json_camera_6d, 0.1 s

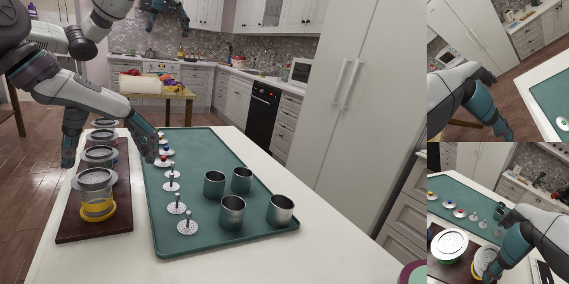R -197 26 437, -9 86 51, 94 -10 33, 119, tips 22 -13 152, 30 125 155, 6 129 154. L -179 -437 893, -11 91 39, -92 6 -39, 119, tips 22 14 152, 30 -130 154, 6 -130 154. Camera 353, 11 -91 -39
{"right": {"position": [-0.197, 0.026, 0.437], "rotation": [-0.335, -0.508, 0.794, 0.938, -0.096, 0.334], "gripper": 0.119, "thumb": [0.022, -0.013, 0.152], "index": [0.030, 0.125, 0.155], "middle": [0.006, 0.129, 0.154]}, "left": {"position": [-0.179, -0.437, 0.893], "rotation": [0.380, 0.403, -0.833, -0.919, 0.059, -0.391], "gripper": 0.119, "thumb": [0.022, 0.014, 0.152], "index": [0.030, -0.130, 0.154], "middle": [0.006, -0.130, 0.154]}}

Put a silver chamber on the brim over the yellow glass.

{"right": {"position": [-0.194, 0.026, 0.437], "rotation": [-0.335, -0.508, 0.794, 0.938, -0.096, 0.334], "gripper": 0.119, "thumb": [0.021, -0.009, 0.153], "index": [0.030, 0.127, 0.154], "middle": [0.006, 0.128, 0.154]}, "left": {"position": [-0.179, -0.437, 0.893], "rotation": [0.380, 0.403, -0.833, -0.919, 0.059, -0.391], "gripper": 0.119, "thumb": [0.022, 0.014, 0.152], "index": [0.030, -0.130, 0.154], "middle": [0.006, -0.130, 0.154]}}
